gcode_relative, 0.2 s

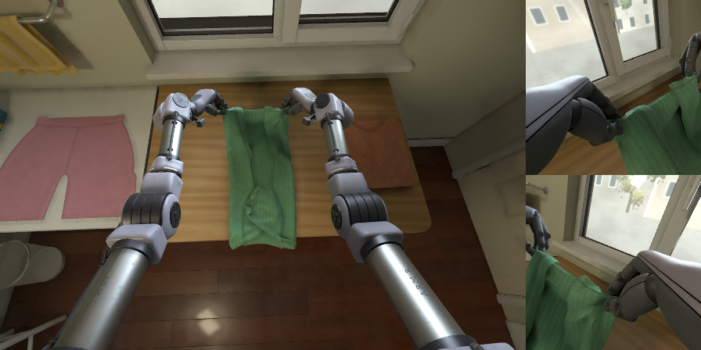R 739 -102 217, 19 48 -86, 90 26 34, 0, tips 15 36 124, 21 52 126, 5 52 127, -11 48 122, -28 49 109. L 744 121 217, 18 -49 -86, -90 28 -34, 1, tips 15 -38 124, 21 -54 127, 5 -53 126, -11 -47 122, -28 -49 109. Base. Camera 216 -2 909, 36 -1 -93, -4 -100 0

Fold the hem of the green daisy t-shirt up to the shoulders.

T1 G91 G1 X2.9 Y-0.2 Z-0.4 A0.0 B0.0 C0.0 S0.0
T2 G91 G1 X2.4 Y-0.5 Z-0.2 A0.0 B0.0 C0.0 S0.0
M100 (base) -3.9 0.0 0.0
